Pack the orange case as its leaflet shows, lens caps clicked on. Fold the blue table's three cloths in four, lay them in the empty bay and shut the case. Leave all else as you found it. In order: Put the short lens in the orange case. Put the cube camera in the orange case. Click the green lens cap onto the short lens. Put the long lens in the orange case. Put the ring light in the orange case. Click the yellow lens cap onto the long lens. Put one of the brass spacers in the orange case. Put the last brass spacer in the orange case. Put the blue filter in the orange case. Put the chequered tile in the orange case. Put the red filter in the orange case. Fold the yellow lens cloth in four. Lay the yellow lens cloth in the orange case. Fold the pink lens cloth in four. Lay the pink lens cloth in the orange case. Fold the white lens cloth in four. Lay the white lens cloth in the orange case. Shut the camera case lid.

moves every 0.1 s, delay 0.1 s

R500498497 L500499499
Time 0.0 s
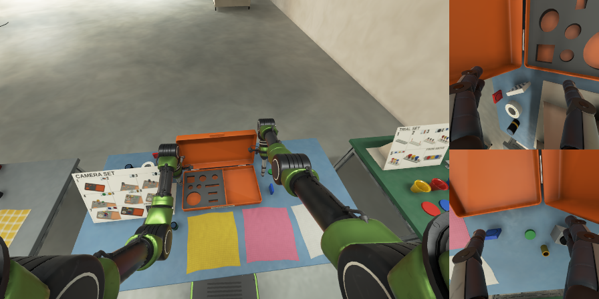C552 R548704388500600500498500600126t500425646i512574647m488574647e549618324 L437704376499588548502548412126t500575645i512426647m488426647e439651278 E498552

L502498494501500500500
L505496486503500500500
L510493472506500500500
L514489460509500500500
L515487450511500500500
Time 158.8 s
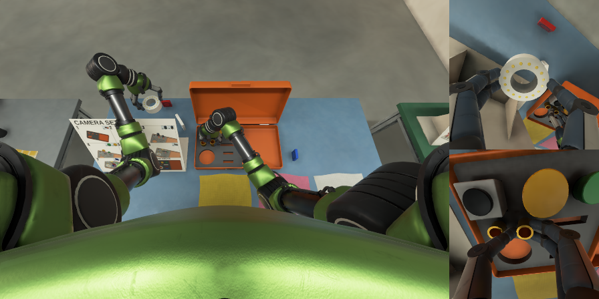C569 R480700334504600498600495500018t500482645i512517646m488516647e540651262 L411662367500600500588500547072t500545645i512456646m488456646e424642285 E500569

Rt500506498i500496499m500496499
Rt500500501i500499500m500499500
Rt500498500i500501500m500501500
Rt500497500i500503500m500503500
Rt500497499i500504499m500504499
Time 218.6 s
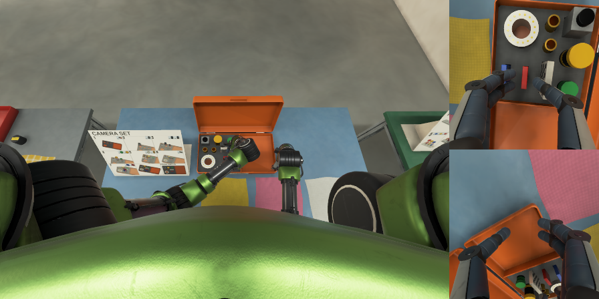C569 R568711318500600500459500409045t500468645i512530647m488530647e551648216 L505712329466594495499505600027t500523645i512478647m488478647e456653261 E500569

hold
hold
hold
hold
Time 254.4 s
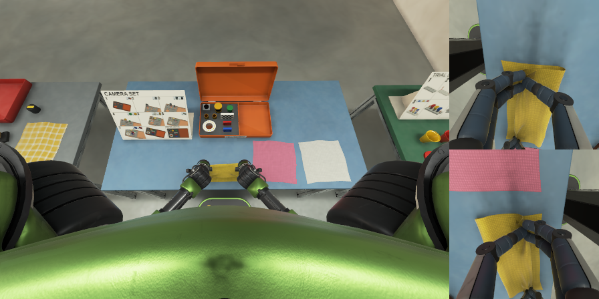C569 R525732301500600496502496400002t500491644i512510646m488509646e577647222 L475732301500600496498504600004t500511645i512490646m488491646e425647221 E500569

R500500495t500492501i500507501m500507501 L500500494501500500500t500507500i500493500m500491501
R500500495 L500500494t500502499i500497500
R501500495t500494500i500506500m500507500 L500500494t500505500i500495500m500492500
R501499494t500497500i500504500m500504500 L500499495t500503500m500497500
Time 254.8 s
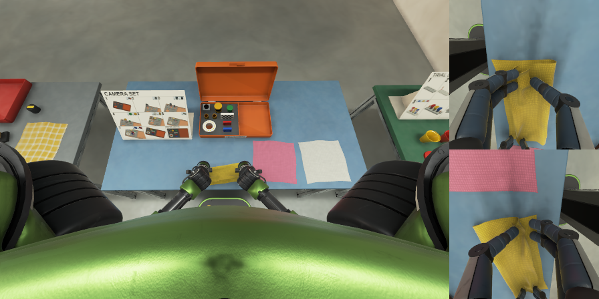C569 R525732299500600497502497400019t500481646i512518647m488517647e578647221 L475732299500600497498503600020t500519645i512482647m488481647e424647220 E500569

R501499494t500494500i500506500m500506500 L500499495t500506500i500494500m500495500
R500499495501500500500t500496500i500504500m500504500 L500499495t500504500i500496500m500498500
R500500496t500495500i500505500m500505500 L500500496501500500500t500505500i500495500m500496500
R500500496 L500500496
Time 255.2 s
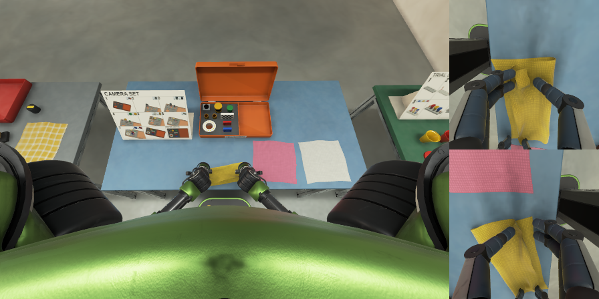C569 R526732298500600497502497400030t500476646i512523647m488523647e579646221 L475732298500600497498503600030t500524646i512477647m488477647e423646220 E500569

hold
hold
hold
hold
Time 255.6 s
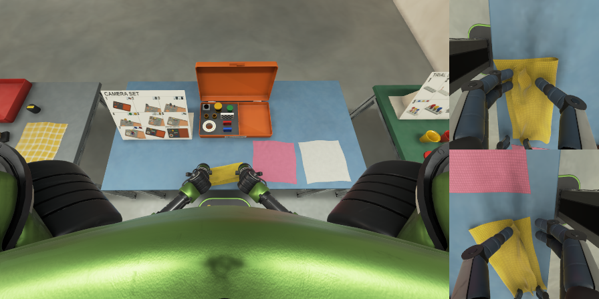C569 R526732297500600497502497400036t500473646i512526647m488526647e580646221 L475732297500600498498502600036t500527646i512474647m488474647e422646220 E500569

hold
R500499500 L500499500
R500497500 L500498500
R500496500 L500496500
R500495500 L500495500
R500494500 L500494500
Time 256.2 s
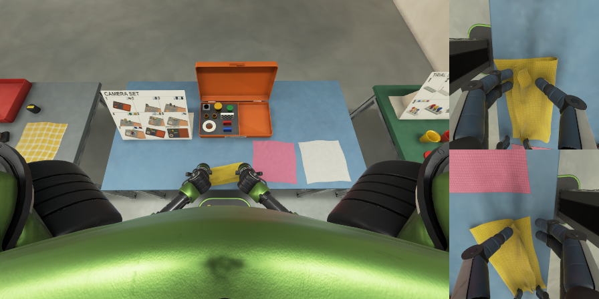C569 R526731297500600497502497400036t500473646i512526647m488526647e580646220 L475731297500600498498502600036t500527646i512474647m488474647e422646220 E500569

R500493500t500501500m500499500 L500494500
R499491503 L501493500
R498490506i500499500 L501491502t500498500i500501500m500502500
R496488509 L502489505t500499500m500501500
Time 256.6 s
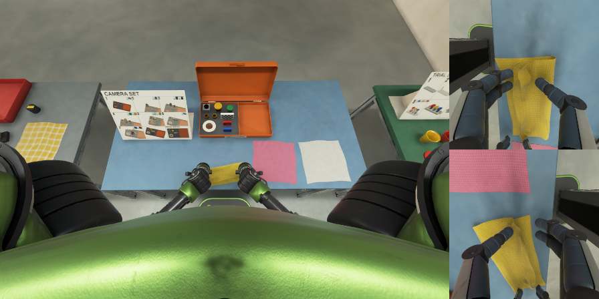C569 R525729297500600497502497400035t500473646i512526647m488525647e580646220 L475729297500600498498502600036t500527646i512474647m488474647e422646220 E500569

R496488511t500501500 L502488507
R495487513t500505499i500497499m500497499 L502487509t500499500i500501500m500501500
R495487513t500501500i500499500m500499500 L502487509
R495487513t500504499i500497499m500497499 L503486510t500495499i500503499m500504499
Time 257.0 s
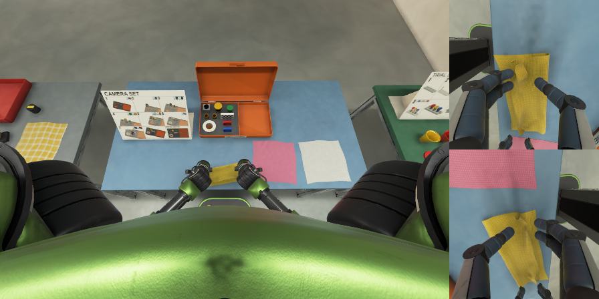C569 R524725301500600497502497400031t500476645i512524646m488524646e579647221 L476726299500600497498503600033t500526646i512475647m488476647e422646220 E500569

R496488513t500500501i500500501m500501500 L503486510t500499500i500501500m500501500
R496489512t500499500i500499500m500499500 L503488509i500501500
R497491509 L502490507
R498494505t500499500 Li500501500
